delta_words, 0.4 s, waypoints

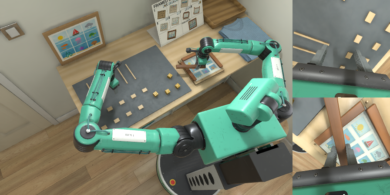R 372 1107 752, 0 100 1, -3 -1 100, 23. L -171 1059 554, 1 100 0, 69 -1 -72, 70. Base. Camera 1188, 3 91 42, 100 -3 0

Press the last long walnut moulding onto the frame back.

R right 103 down 7 near 11 ccw 21 close 8 L right 0 B500500500
